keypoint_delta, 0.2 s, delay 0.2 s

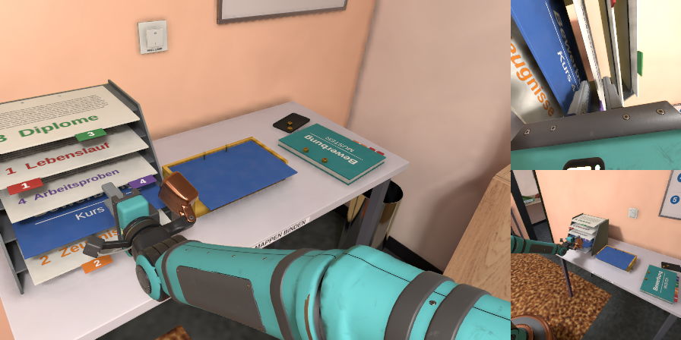R -243 480 592, -65 0 76, 0 -100 0, 26. Base. Camera 641, 4 56 83, 100 -8 0

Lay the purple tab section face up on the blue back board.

R482499521501500500501500500 B500500500
